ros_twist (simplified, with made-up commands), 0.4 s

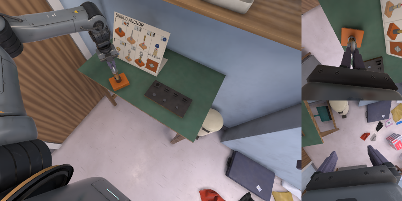R 448 -437 333, 1 1 -100, 1 -100 -1, 94. L 494 490 191, -1 0 -100, 85 -52 -1, 12. Base. Head 33 66. Camera 210 33 770, 34 22 -91, 54 -84 0

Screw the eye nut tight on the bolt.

right_twist: {linear: {x: 0.000, y: 0.000, z: 0.000}, angular: {x: 0.00, y: 0.00, z: 0.00}}
right_gripper: {position: 0.094}
left_twist: {linear: {x: -0.002, y: 0.001, z: -0.001}, angular: {x: -0.01, y: 0.00, z: -2.08}}
left_gripper: {position: 0.011}
cmd_vel: {linear: {x: 0.000, y: 0.000}, angular: {z: 0.000}}
head: {pan: 0.00, tilt: 0.00}
